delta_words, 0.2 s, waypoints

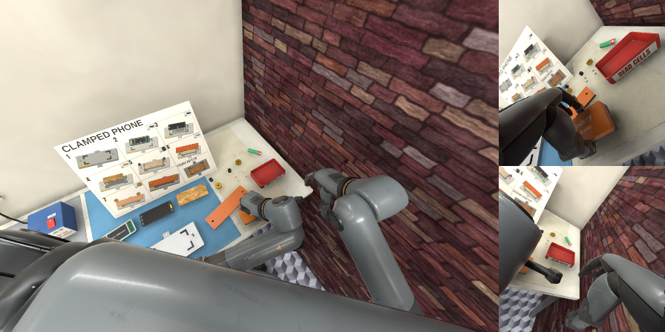R 205 517 246, 0 100 1, -22 -1 98, 46, tips 17 4 124, 27 88 125, 6 44 75, -13 40 67. L 9 648 241, -13 99 -8, 65 2 -76, 30, tips 17 -12 124, 26 -73 125, 6 -45 64, -14 -42 57. Base. Head 12 56. Camera 1506, 0 83 56, 100 0 0

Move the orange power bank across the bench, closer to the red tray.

R open 1t500500500i500500500m500500500r500499499 L down 12 close 15t505467493i497532489m500500500r500501501 B500500500 E500500
